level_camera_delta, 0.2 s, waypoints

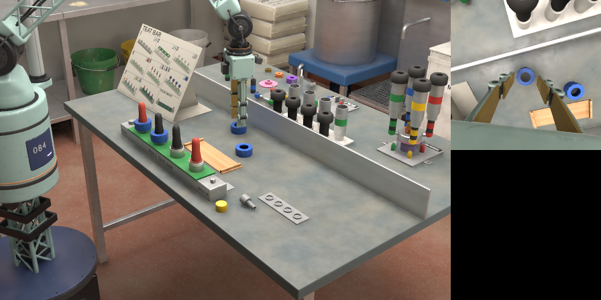R 44 877 1895, 0 100 0, 24 0 -97, 68. Base. Camera 939, 0 47 88, 100 0 0

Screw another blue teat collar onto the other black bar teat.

R501509501 B500500500
